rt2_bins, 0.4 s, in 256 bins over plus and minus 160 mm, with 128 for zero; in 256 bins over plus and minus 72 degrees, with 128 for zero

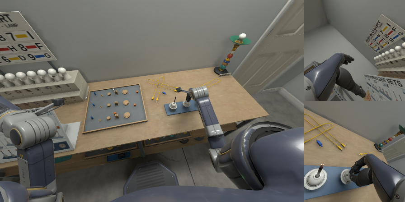R 505 -359 98, 2 -1 -100, 86 -50 2, 0, tips 15 37 124, 23 49 124, 7 56 124, -10 43 56, -22 42 51. L 397 459 392, 34 71 -62, -45 -46 -76, 96, tips 15 12 123, 21 -106 124, 4 -106 125, -13 -107 122, -28 -104 102. Base. Head -11 54. Camera 103 -13 711, 58 -12 -81, -20 -98 0

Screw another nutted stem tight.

0 128 127 134 128 128 128 223 128 122 128 129 137 128 128 135 128 128 127 129 128 128 129 128 128 128 128 128 128 0 128 128 128 128 128 128 128 128 128 128 128 128 128 128 128 128 128 128 128 128
